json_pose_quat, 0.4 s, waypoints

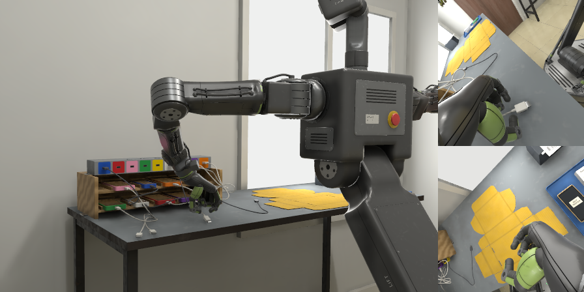R 471 -420 265, -4 91 -42, 55 -33 -77, 8, tips 17 30 107, 18 64 108, 6 44 74, -10 40 66, -21 39 59. L 357 304 22, 2 1 -100, -1 100 1, 15, tips 17 -26 107, 17 -68 108, 6 -43 74, -10 -40 66, -21 -40 59. Base. Camera -830 940 303, 86 -50 -5, -50 -87 1
{"right": {"position": [0.471, -0.420, 0.265], "rotation": [0.522, -0.803, -0.250, -0.141], "gripper": 0.008, "thumb": [0.017, 0.030, 0.107], "index": [0.018, 0.064, 0.108], "middle": [0.006, 0.044, 0.074], "ring": [-0.010, 0.040, 0.066], "little": [-0.021, 0.039, 0.059]}, "left": {"position": [0.357, 0.304, 0.022], "rotation": [0.009, -0.004, 1.000, 0.007], "gripper": 0.015, "thumb": [0.017, -0.026, 0.107], "index": [0.017, -0.068, 0.108], "middle": [0.006, -0.043, 0.074], "ring": [-0.010, -0.040, 0.066], "little": [-0.021, -0.040, 0.059]}, "base": [0.000, 0.000, 0.000]}

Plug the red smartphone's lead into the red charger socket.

{"right": {"rotation": [0.522, -0.803, -0.251, -0.141], "gripper": 0.009, "index": [0.018, 0.063, 0.108], "middle": [0.006, 0.044, 0.075]}, "left": {"position": [0.353, 0.304, 0.012], "rotation": [0.119, -0.013, 0.993, 0.005], "ring": [-0.010, -0.040, 0.065]}}
